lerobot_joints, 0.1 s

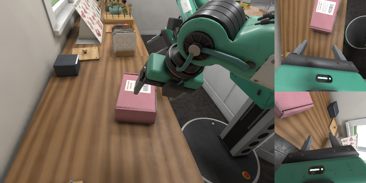R joints 123 54 -117 141 47 -85 24, 532 -249 969, 79 -19 -58, 52 -30 80, 60. L joints 121 43 -107 92 123 -71 -55, 635 169 1049, 15 -40 -90, -97 14 -22, 90. Torso joints 490. Base. Camera 740 443 1310, -15 -73 -67, -99 16 5
{"right_j1.pos": 122.7, "right_j2.pos": 53.7, "right_j3.pos": -117.3, "right_j4.pos": 140.7, "right_j5.pos": 47.3, "right_j6.pos": -85.1, "right_j7.pos": 23.9, "right_grip.pos": 55, "left_j1.pos": 121.2, "left_j2.pos": 43.2, "left_j3.pos": -106.8, "left_j4.pos": 92.5, "left_j5.pos": 122.6, "left_j6.pos": -70.7, "left_j7.pos": -55.1, "left_grip.pos": 82, "t1.pos": 490.1, "forward.pos": 0.0, "left.pos": 0.0, "turn_left.pos": 0.0}

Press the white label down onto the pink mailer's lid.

{"done": true}
